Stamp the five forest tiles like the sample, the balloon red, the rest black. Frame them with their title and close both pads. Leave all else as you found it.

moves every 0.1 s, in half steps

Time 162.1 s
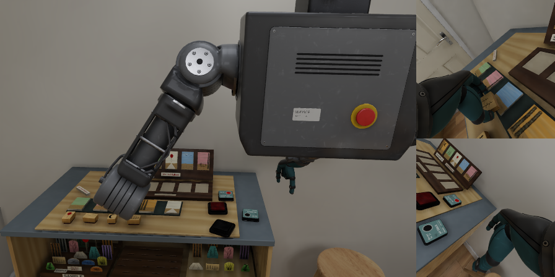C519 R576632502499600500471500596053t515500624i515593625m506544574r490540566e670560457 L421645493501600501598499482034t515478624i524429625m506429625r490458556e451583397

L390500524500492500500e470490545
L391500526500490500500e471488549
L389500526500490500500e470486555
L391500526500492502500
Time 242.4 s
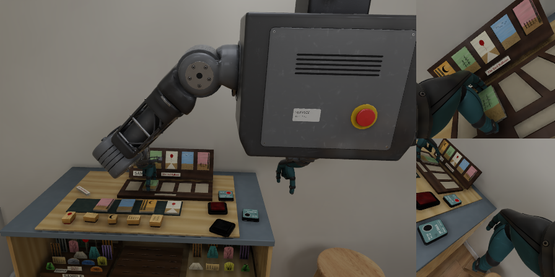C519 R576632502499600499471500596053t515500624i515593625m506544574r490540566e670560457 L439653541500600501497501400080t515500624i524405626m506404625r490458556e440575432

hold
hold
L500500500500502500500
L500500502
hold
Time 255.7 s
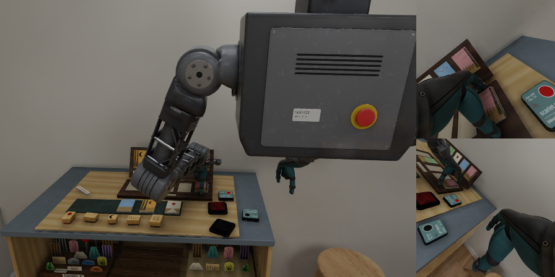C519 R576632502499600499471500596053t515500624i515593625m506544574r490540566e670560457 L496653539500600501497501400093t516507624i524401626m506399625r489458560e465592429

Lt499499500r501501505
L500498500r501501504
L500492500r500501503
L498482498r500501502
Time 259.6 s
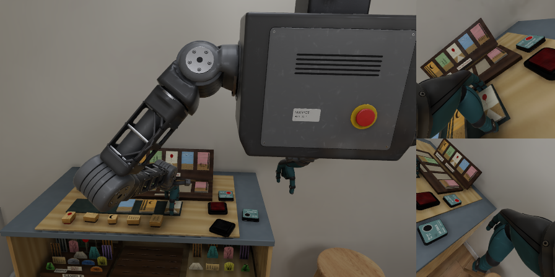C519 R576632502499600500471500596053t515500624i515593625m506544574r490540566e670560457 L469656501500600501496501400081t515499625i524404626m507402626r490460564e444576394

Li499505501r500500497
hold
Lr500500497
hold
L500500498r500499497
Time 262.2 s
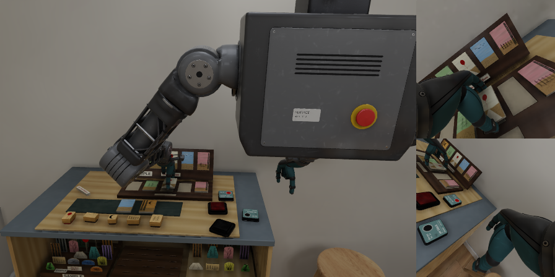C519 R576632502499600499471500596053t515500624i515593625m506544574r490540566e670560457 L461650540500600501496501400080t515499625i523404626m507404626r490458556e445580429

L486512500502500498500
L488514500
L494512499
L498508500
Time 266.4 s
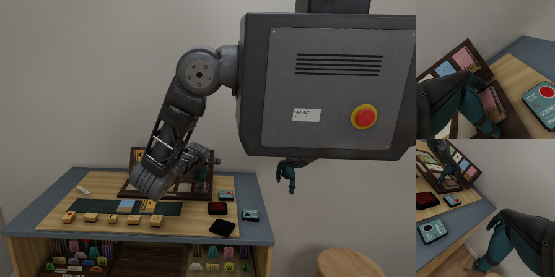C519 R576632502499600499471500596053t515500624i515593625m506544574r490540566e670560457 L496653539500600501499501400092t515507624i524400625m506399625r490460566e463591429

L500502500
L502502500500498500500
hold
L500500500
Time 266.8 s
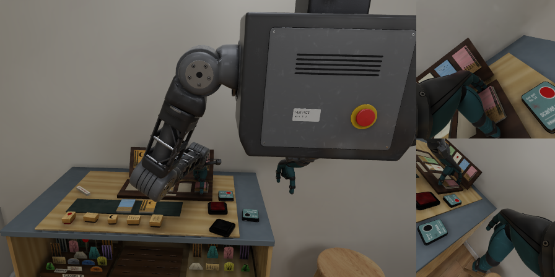C519 R576632502499600499471500596053t515500624i515593625m506544574r490540566e670560457 L496653539500600501500501400092t515507624i524400625m506399625r490460566e464591429

Lt500494500i500505500m500506500
hold
Lt500499500i500501500m500501500
Lt500494501i500503501m500503501r500500499
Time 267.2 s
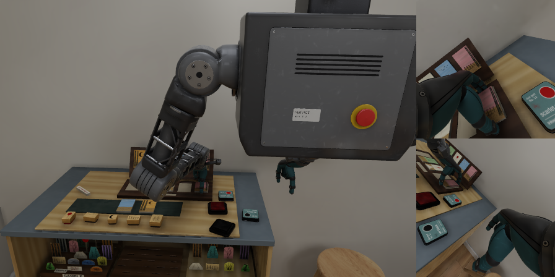C519 R576632502499600499471500596053t515500624i515593625m506544574r490540566e670560457 L496653539500600501500501400084t515503624i524403625m506403625r490460566e464591429

Lt500498500i500502500r500500501
Lt500496500r499500500
L500502500500502500500t500492501i500503500m500504500r500500498
Lr500500497
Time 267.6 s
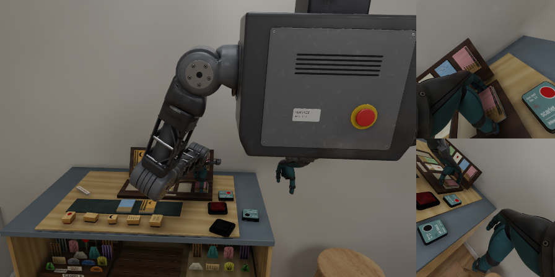C519 R576632502499600499471500596053t515500624i515593625m506544574r490540566e670560457 L496653539500600501499501400081t515500624i524405625m506405625r490460565e464591429

L502502500500502500500t500492501i500504501m500504500r500500497
Lm500505500r500500497
L502500500500502500500r500500497
Li499504500r500500497
L502500502500502500500r500499497
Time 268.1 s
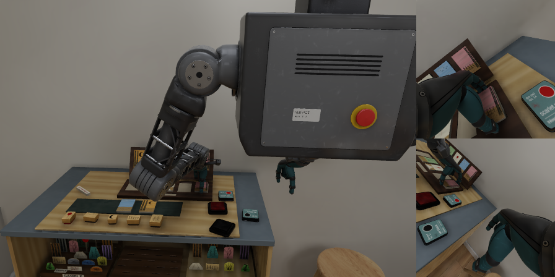C519 R576632502499600499471500596053t515500624i515593625m506544574r490540566e670560457 L496653539500600501498501400080t515500625i524405626m506405625r490460560e463591429

hold
L500500502500502500500
Lr500499499
L500500500500502500500
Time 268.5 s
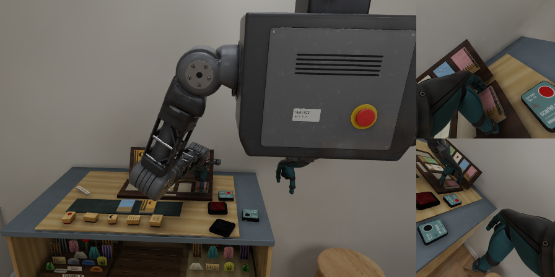C519 R576632502499600499471500596053t515500624i515593625m506544574r490540566e670560457 L497653539500600502496502400080t515501625i523405625m506405625r490459558e463591430

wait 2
Lt500494501i500503501m500503500
Lt500498500i500501500m500501500
Lt500501500i500499500m500499500
Lt500503500i500497500m500497500
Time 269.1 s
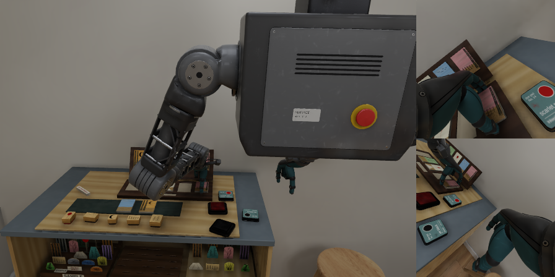C519 R576632502499600499471500596053t515500624i515593625m506544574r490540566e670560457 L497653539500600502496502400082t515502624i524405625m506405625r490458558e463591430

Lt500504500i500495500m500495500
hold
Lt500502500i500497500r500501502
Li500499500r500501505
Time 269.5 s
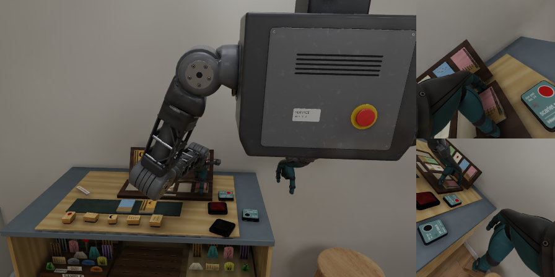C519 R576632502499600499471500596053t515500624i515593625m506544574r490540566e670560457 L497653539500600502496502400091t515506624i524400625m506400625r490458558e463591430

Lt500501500r500501506
Lr500501505
L500496500r500501503
L498486500r500500502
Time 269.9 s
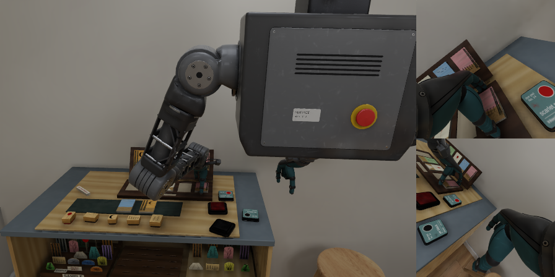C519 R576632502499600499471500596053t515500624i515593625m506544574r490540566e670560457 L497653539500600502496502400092t515507624i524399625m506400625r490460564e463591430

L493476497
L474466488r500500501
L450464475
L424476462500498500500
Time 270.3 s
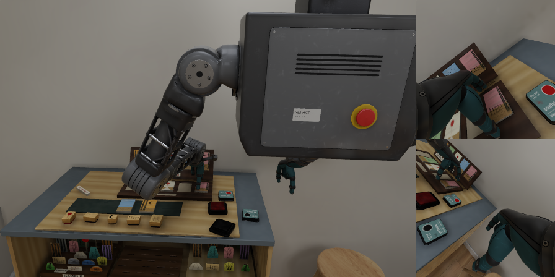C519 R576632502499600499471500596053t515500624i515593625m506544574r490540566e670560457 L492647537500600502496502400092t515507624i524399625m506400625r490460566e458589427

L407492455
L400502450498498500500
L398504450498498500500
L400504452
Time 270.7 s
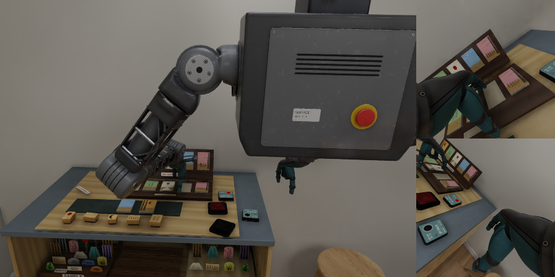C519 R576632502499600499471500596053t515500624i515593625m506544574r490540566e670560457 L472646527500600501498501400092t515507624i524399625m506400625r490460566e445581417

L400506450500498500500e441444456
L400504450500496500500
L400504450
L400506452500498500500
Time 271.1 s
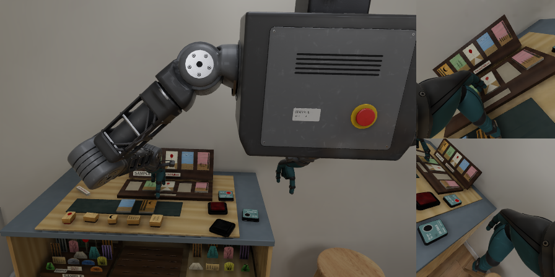C519 R576632502499600499471500596053t515500624i515593625m506544574r490540566e670560457 L451647517500600501499501400092t515507624i524399625m506400625r490460566e433570408

L400506452500498500500
L402504451
L406504453500498500500
L417504459
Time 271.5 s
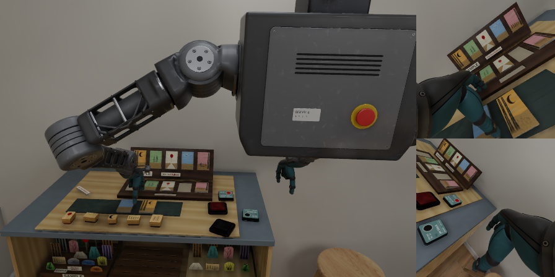C519 R576632502499600499471500596053t515500624i515593625m506544574r490540566e670560457 L430648507501600501500501400092t515507624i524399625m506400625r490460566e425556404

L435502469500498500500
L457500480
L476502487
L489502494
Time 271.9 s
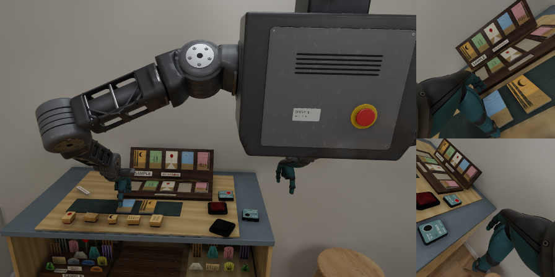C519 R576632502499600499471500596053t515500624i515593625m506544574r490540566e670560457 L420649503501600501501501400092t515507624i524399625m506400625r490460566e420548405

L493502497
hold
hold
hold
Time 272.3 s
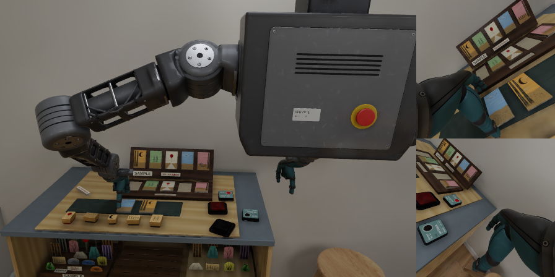C519 R576632502499600499471500596053t515500624i515593625m506544574r490540566e670560457 L419649502501600501501501400092t515507624i524399625m506400625r490460566e420547406

L506508501t500497501i500502501m500502500
L512516502498500502500t500491502i500505501m500505500r500500498
L514528502t500496500i500502500m500502500r501500500
L510536503t500491501i500504500m500504500r500500498
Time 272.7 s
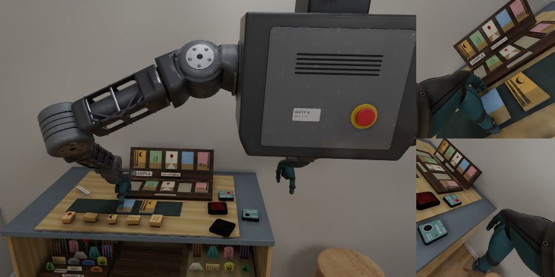C519 R576632502499600499471500596053t515500624i515593625m506544574r490540566e670560457 L421652502500600500501500400082t515500626i524403626m506403625r490460565e422551405

L504532501t500505498i500498499m500497500r500500501
L502522502t500506499
L500512500t500507499i500497500
Lt500503500
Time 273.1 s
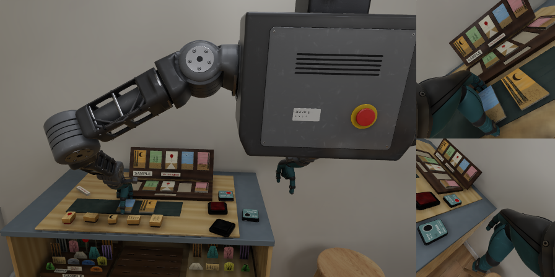C519 R576632502499600499471500596053t515500624i515593625m506544574r490540566e670560457 L422657503499600501501501400090t515505625i524401625m506401625r490460566e424555406

hold
hold
Lt501496500i500499500m500505500
hold
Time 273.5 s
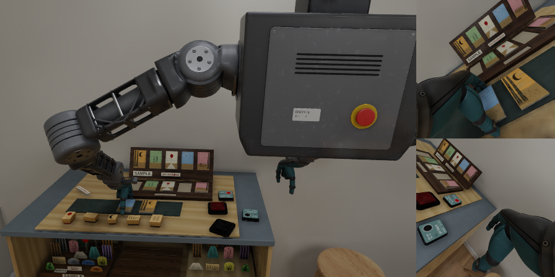C519 R576632502499600499471500596053t515500624i515593625m506544574r490540566e670560457 L422657503499600501501501400090t515505625i524399626m506401625r490460566e424555406

Lt500501500m500505500
Lm500506500
hold
Lt500501500m500506501
Lt500499500m500502500
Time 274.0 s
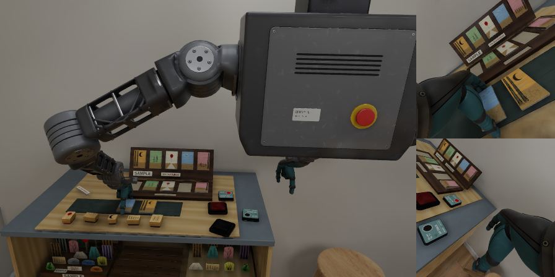C519 R576632502499600500471500596053t515500624i515593625m506544574r490540566e670560457 L422657503499600501501501400091t515507624i524399626m506404625r490460566e424555406

Lt500493502i500503501m500504501r500500499
Lt501488502i500506501m500507500r500500497
Lt500491502i500504501m500506500
Lr500500497
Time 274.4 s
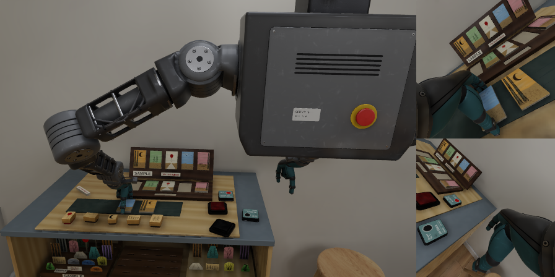C519 R576632502499600500471500596053t515500624i515593625m506544574r490540566e670560457 L422657503499600501501501400086t515503625i524402626m506404625r490460563e424555406

Lr500500497
hold
Lr500500497
L502500498t500495501r500499497
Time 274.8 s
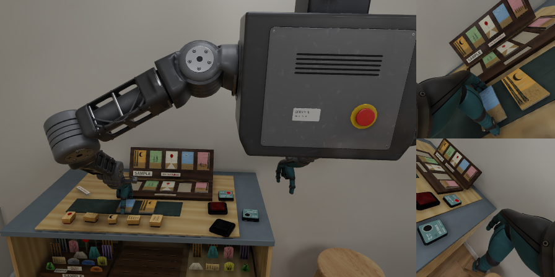C519 R576632502499600500471500596053t515500624i515593625m506544574r490540566e670560457 L422657503500600501501501400085t515503626i524402626m506404625r490460560e424555406

L502490498
L504474499r500499498
L518454512r500499498
L536446527502502500500
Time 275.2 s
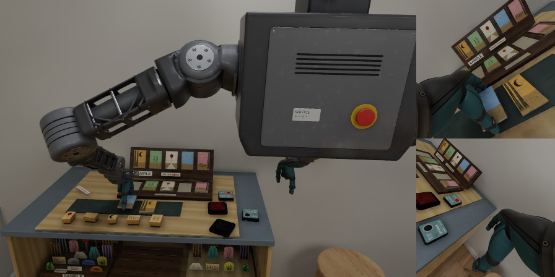C519 R576632502499600499471500596053t515500624i515593625m506544574r490540566e670560457 L424650504499600501501501400082t515502626i524403627m506406625r490458557e423553404

L565460545r500499499
L585478556r500499499
L596492563500502500500
L596496565
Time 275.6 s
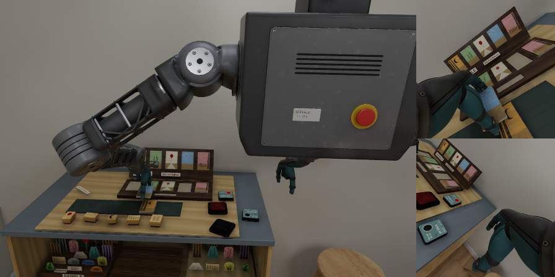C519 R576632502499600499471500596053t515500624i515593625m506544574r490540566e670560457 L442646515499600501500501400082t515502626i524403627m506406625r490457556e428562406

L596498565
L598500565500502498500
L598500563
L596500563502502500500
